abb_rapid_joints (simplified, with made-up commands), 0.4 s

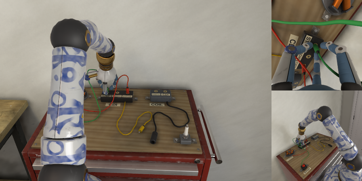R joints -2 32 -7 89 15 42 -12, 642 -5 49, 31 9 -95, 95 -3 31, 25, tips 0 -21 146, 18 10 146, -17 10 146. Torso joints 579. Base. Camera -281 -185 620, 85 4 -53, 5 -100 0
MoveAbsJ [-1.9,32.2,-7.0,89.5,15.0,41.5,-12.3], v10, fine, tool0;
g_MoveTo 24.9;
Set_thumb [0.0,-21.0,146.4];
Set_index [17.6,9.8,146.1];
Set_middle [-17.4,10.4,146.4];
Set_torso [579.3];
Set_base [0.0,0.0,0.0];

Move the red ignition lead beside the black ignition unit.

MoveAbsJ [-1.8,30.2,-7.2,90.1,14.6,42.9,-12.2], v40, fine, tool0;
g_MoveTo 29.6;
Set_thumb [0.0,-23.6,146.6];
Set_index [19.6,11.8,146.1];
Set_middle [-19.4,11.4,146.3];
Set_base [0.1,0.0,0.0];
